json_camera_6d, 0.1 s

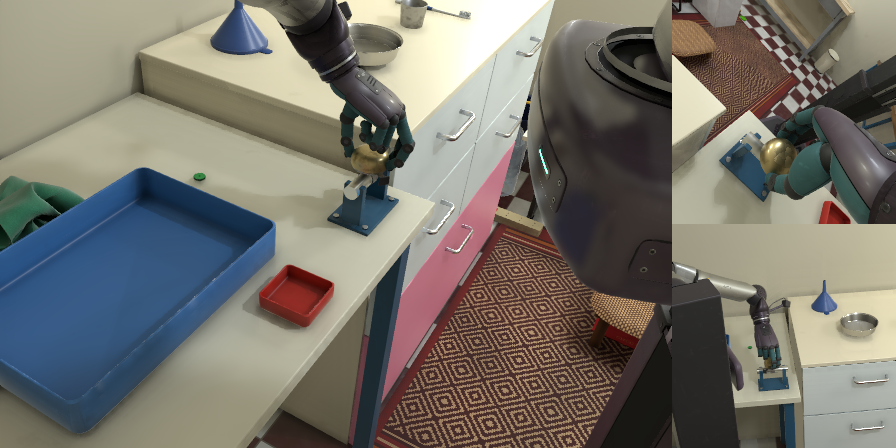R 53 -103 944, -8 79 60, 96 23 -18, 48, tips 16 14 124, 24 76 125, 5 77 125, -10 40 60, -21 40 54. Camera 1373, 7 -79 -61
{"arm": {"position": [0.053, -0.103, 0.944], "rotation": [0.282, -0.563, 0.777, 0.956, 0.233, -0.178], "gripper": 0.048, "thumb": [0.016, 0.014, 0.124], "index": [0.024, 0.076, 0.125], "middle": [0.005, 0.077, 0.125], "ring": [-0.010, 0.040, 0.060], "little": [-0.021, 0.040, 0.054]}}

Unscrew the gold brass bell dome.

{"arm": {"position": [0.052, -0.102, 0.943], "rotation": [-0.309, -0.597, 0.741, 0.949, -0.135, 0.287], "gripper": 0.032, "thumb": [0.013, 0.042, 0.118], "index": [0.022, 0.061, 0.122], "middle": [0.006, 0.062, 0.121], "ring": [-0.010, 0.041, 0.058], "little": [-0.021, 0.040, 0.052]}}
